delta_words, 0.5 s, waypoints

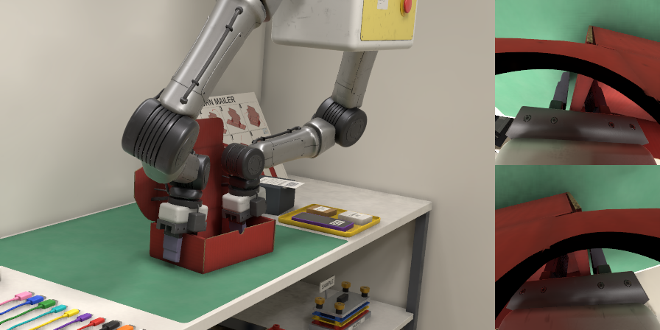R 30 522 1790, 10 99 12, 62 -16 77, 37. L -108 522 1616, -8 99 -9, 62 12 77, 28. Camera 546, 1 20 98, 100 -7 0

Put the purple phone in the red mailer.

R right 20 up 77 away 9 tipnear 4 ccw 1 tipleft 3 open 41 L up 86 near 7 tipaway 3 cw 8 tipright 3 open 7
